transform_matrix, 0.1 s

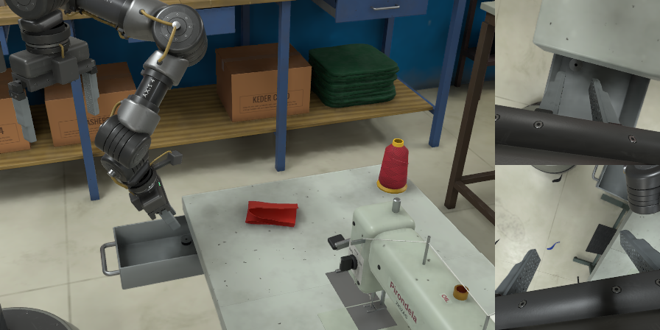R 449 86 453, 0 0 -100, 0 100 0, 110. L 400 342 87, 13 42 -90, 85 -52 -12, 34. Camera 1220 -379 885, -55 66 -52, 77 64 0
right matrix: -1.000 0.001 0.000 0.449 0.001 1.000 0.000 0.086 0.000 0.000 -1.000 0.453; gripper: 0.110
left matrix: 0.516 0.847 0.131 0.400 0.747 -0.519 0.416 0.342 0.420 -0.117 -0.900 0.087; gripper: 0.034

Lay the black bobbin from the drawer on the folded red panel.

right matrix: -1.000 0.000 0.000 0.449 0.000 1.000 -0.001 0.087 0.000 -0.001 -1.000 0.453
left matrix: 0.516 0.847 0.131 0.401 0.748 -0.519 0.414 0.347 0.418 -0.116 -0.901 0.078
